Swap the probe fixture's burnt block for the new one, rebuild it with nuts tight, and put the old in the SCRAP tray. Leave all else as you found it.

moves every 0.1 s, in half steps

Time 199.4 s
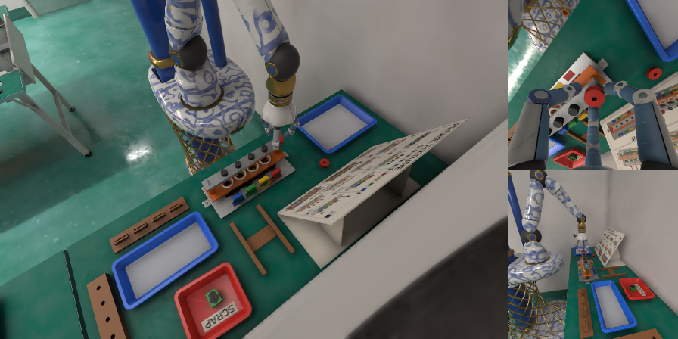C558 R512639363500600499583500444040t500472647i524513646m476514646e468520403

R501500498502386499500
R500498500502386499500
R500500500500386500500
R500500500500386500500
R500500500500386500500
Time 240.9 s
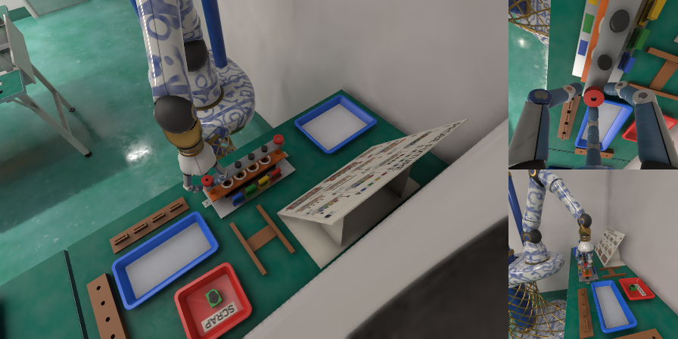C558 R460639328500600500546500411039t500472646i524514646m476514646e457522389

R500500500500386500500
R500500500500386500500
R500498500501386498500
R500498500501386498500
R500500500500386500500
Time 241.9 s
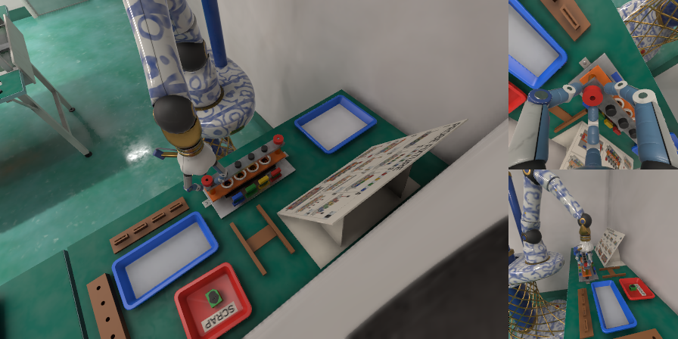C558 R460639328500600500549500587039t500472646i524514646m476514646e449522388

R500500500500394500500
R500500500500434500500
R498500499500476500500
hold
R500500500
Rt500502500i499499500m502499500
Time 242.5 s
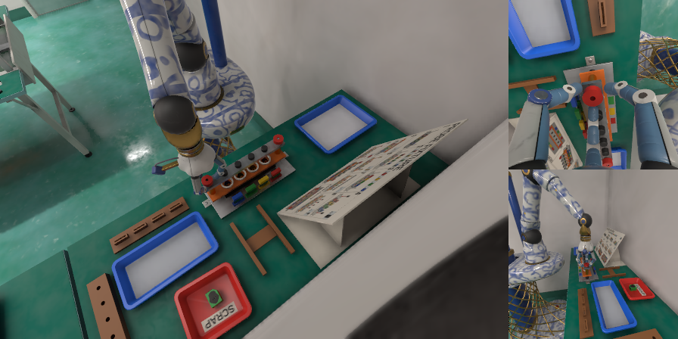C558 R460639328500600500510500600039t500472646i524514646m476514646e447522387

Rt500508500i494497500m507496500
Rt500511500i491495500m510494500
Rt500511500i491495500m510494500
Rt500501499i499500499m502499499
Rt500504496i495497496m506496495
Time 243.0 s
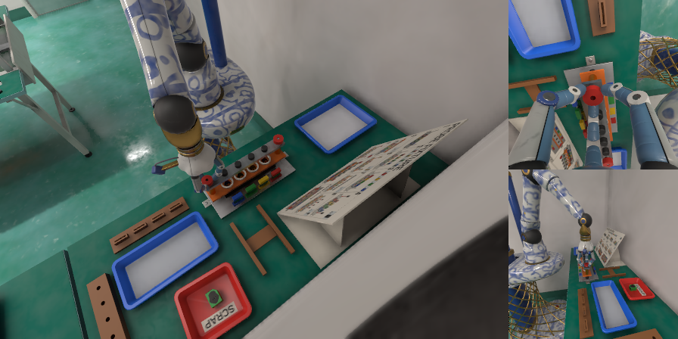C558 R460639328500600500510500600028t500478647i519511647m481511648e447522387

Rt500509494i490494493m512493492
Ri489493494m512492493
R500498500500508500500i490494495
R500498500500546500500
R500498500500588500500
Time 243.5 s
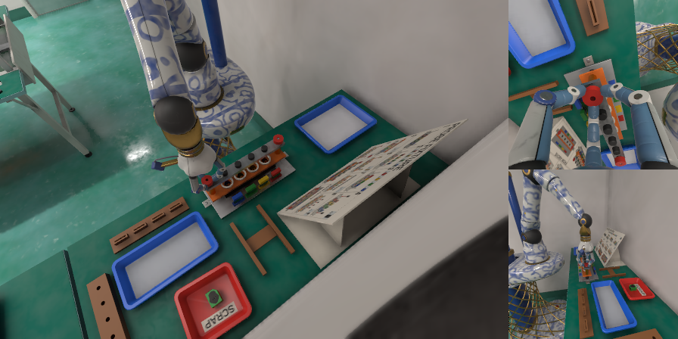C558 R460639328500600500533500594025t500479646i518510645m482511646e447522387

R500498500500608500500
R500498500499610502500
R498498499499610502500
R498498499500612500500
R500498500500610500500
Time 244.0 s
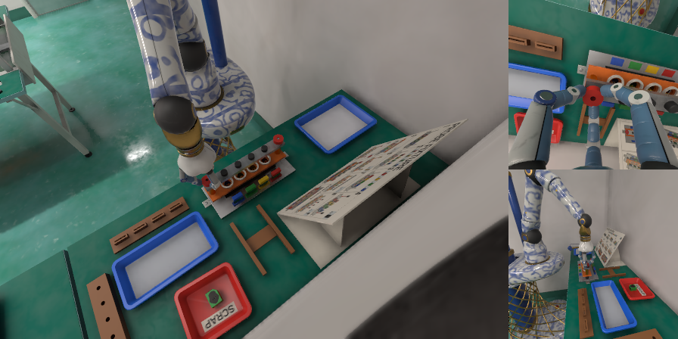C558 R460639328500600500598500519025t500479646i518510645m483511646e451522388

R500498500501610502500m510491494
R498498499501612502500
R498498499500612500500
R498498501500610500500e519500506
R499498502500610500500
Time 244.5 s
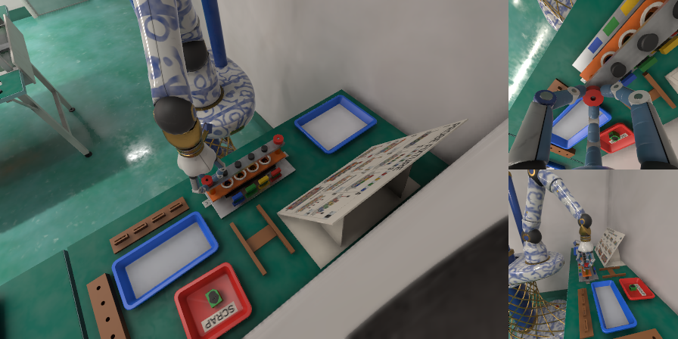C558 R460639328500600500566500425025t500479646i518510645m483511646e455522388

R499498502499610502500m509490494
R498498501501610502500
R498498501502610501500
R499498502500610500500
R499498502499610502500
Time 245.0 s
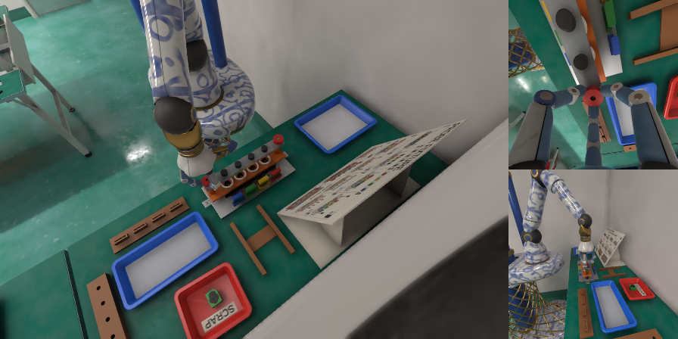C558 R460639328500600500468500405025t500479646i518510645m482511645e459523389

R499498502499610502500
R499498502500610500500
R499498502500612500500
R499498502501610502500
R499498502501610502500
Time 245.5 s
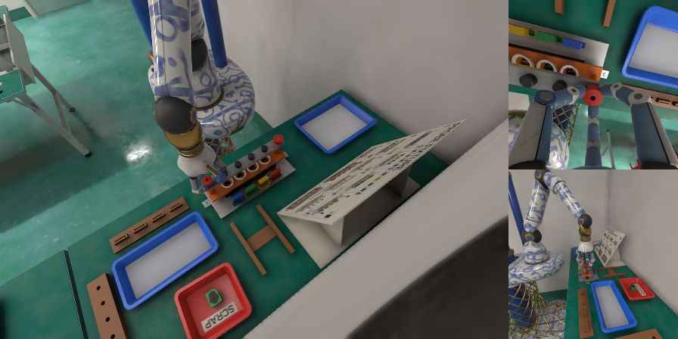C558 R460639328500600500402500480025t500479646i518510645m482511645e464524389

R500498500500610500500m508490495
R500498500500612500500
R500498500499610502500
R500498500499602502500
R502498501500564500500i492494496m510491494
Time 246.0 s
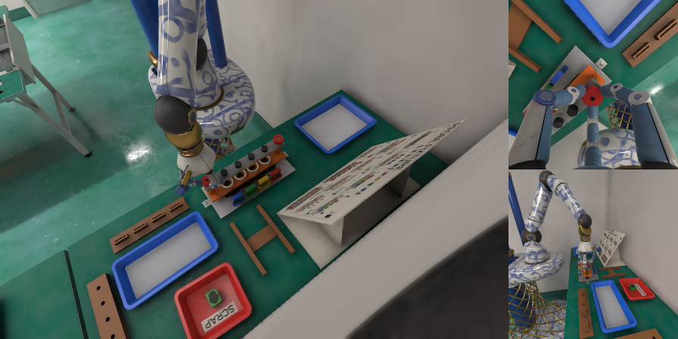C558 R460639328500600500429500570025t500479646i517510645m482510646e471525390

R502498501500524500500
hold
hold
R500496500t500507497i494495497m507493496
R500496500500494500500t500502499i498498499m502497499
R500496500500472500500t500499500i501500500m499500500
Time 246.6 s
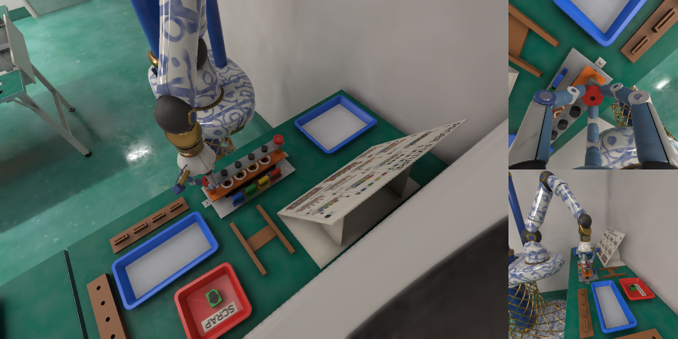C558 R460639328500600500431500572026t500478646i518510645m481510646e472525390

R500496500500444500500t500499500i501501500m499501500
R500498500500416500500t500498500i501500500m499501500
R502500501501396498500t500498500i502501500m498502500
R500500500501388498500t500498500i502501500
R498500499500384500500
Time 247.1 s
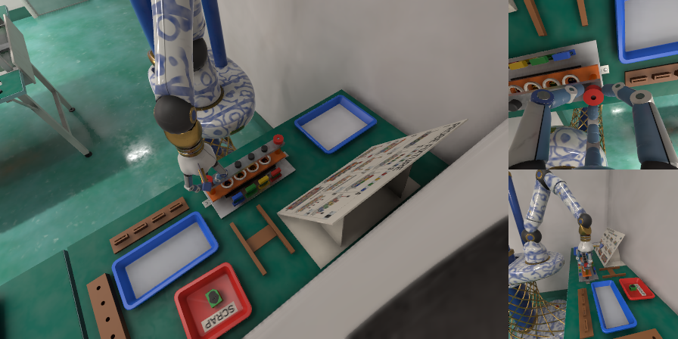C558 R460639328500600500400500500032t500475646i521512646m479512646e466524390

R500498500500386500500t500499500i501500500m498501500
R500498500501386498500t500498500i502501500m498501500
R500500500501386498500m498501500
R500500500501386498500i502501501
R500500500500386500500i502501501
